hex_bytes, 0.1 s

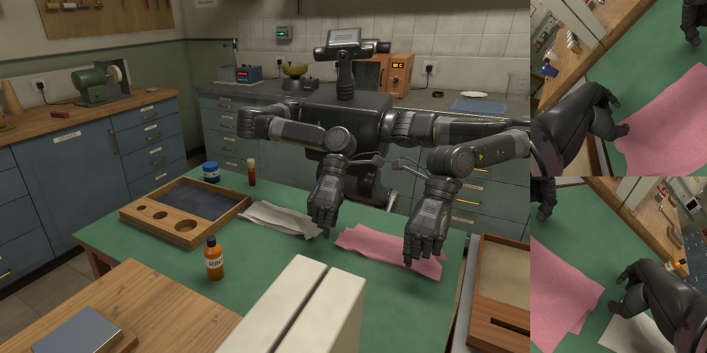R 143 507 705, 0 100 2, -47 2 -88, 24, tips 15 20 124, 16 73 126, 6 44 74, -10 40 66, -21 39 59. L 310 507 591, 1 100 1, 64 -2 77, 23, tips 15 -20 125, 15 -74 125, 6 -44 74, -10 -40 66, -21 -39 59. Base. Camera 556, -2 45 90, 100 5 0

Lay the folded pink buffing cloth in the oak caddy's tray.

88A809829800800800C0D80080080080080080080080080080080080080080080078181382A800800800C20800800800800800800800800800800800800800800800800800800
